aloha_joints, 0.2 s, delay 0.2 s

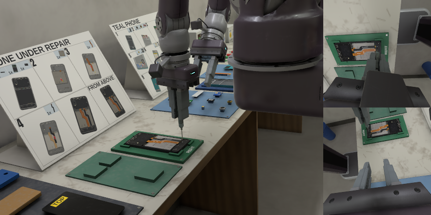R joints 31 39 33 94 48 50 15, 371 -228 118, 0 67 -75, 100 1 1, 32. L joints -39 33 36 92 0 19 -64, 347 -46 91, 0 0 -100, -97 23 0, 12. Torso joints 802. Base. Camera -75 730 428, 49 -80 -34, -87 -49 -9
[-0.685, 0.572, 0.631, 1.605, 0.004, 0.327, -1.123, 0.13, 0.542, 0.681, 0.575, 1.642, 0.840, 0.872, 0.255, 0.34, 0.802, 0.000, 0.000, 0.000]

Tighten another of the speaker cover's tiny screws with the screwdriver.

[-0.692, 0.573, 0.633, 1.601, -0.012, 0.331, -0.213, 0.00, 0.542, 0.681, 0.575, 1.643, 0.840, 0.872, 0.255, 0.34, 0.802, 0.000, 0.000, 0.000]
